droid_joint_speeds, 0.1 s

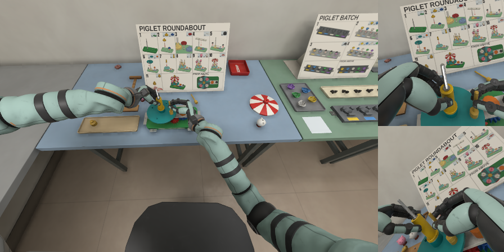R joints 24 0 -26 103 19 -32 90, 527 81 117, 27 96 -9, 96 -27 0, 0, tips 9 34 104, 20 46 105, 4 46 105. L joints 72 70 -68 121 53 -60 129, 543 134 122, 15 -55 -82, -97 -26 0, 12, tips 12 -26 104, 19 -52 105, 3 -50 103. Torso joints 193. Base. Head 1 46. Camera 168 3 518, 55 1 -84, 2 -100 0

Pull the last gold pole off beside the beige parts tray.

[0.03, 0.00, 0.01, -0.02, 0.01, 0.00, 0.00, 1.00, -0.010, 0.010, -0.009, 0.000, 0.000, 0.000, -0.005, -0.010, -0.010, 0.00, -0.01, 0.00, -0.03, 0.01, 0.02, -0.02, 1.00, 0.000, 0.000, 0.000, 0.000, 0.000, 0.000, 0.000, 0.000, 0.000, -0.001, 0.000, 0.000, 0.00, 0.00, 0.00]
